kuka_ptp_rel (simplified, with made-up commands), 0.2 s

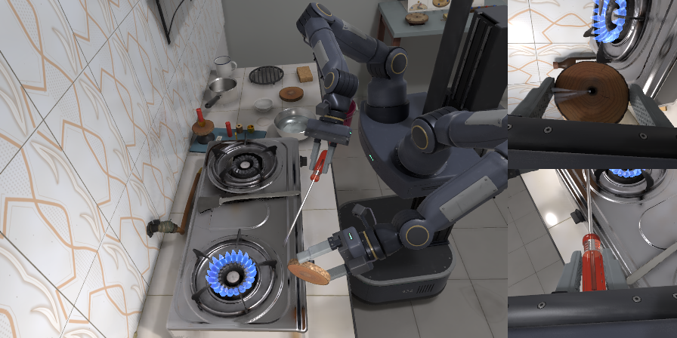R joints -21 59 56 89 97 -50 47, 410 273 260, 37 56 -75, 84 -55 0, 25. L joints 103 34 67 105 83 14 -56, 485 546 227, 94 6 -35, -35 1 -94, 92. Torso joints 480. Base. Camera 569 955 932, 1 -73 -69, -99 8 -11

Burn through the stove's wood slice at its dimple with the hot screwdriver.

R: PTP_REL {A1 -3.62, A2 -1.16, A3 0.53, A4 1.58, A5 -0.56, A6 -0.38, A7 3.79}
R: GRIP(0.2)
L: GRIP(82.1)
